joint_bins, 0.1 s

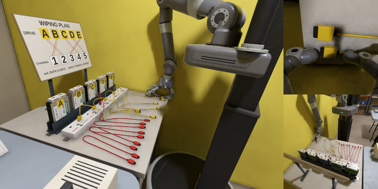R joints 15 65 -12 126 -15 -27 -15, 395 -192 8, 15 -10 -98, 91 40 10, 45, tips 0 -35 158, 30 124 157, 0 33 160, -30 125 157. Torso joints 863. Base. Camera -53 755 454, 52 -76 -39, -80 -59 8

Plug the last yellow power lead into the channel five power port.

128 128 128 128 128 128 128 62 128 128 128 128 128 128 128 128 128 128 128 128 128 128 128 128
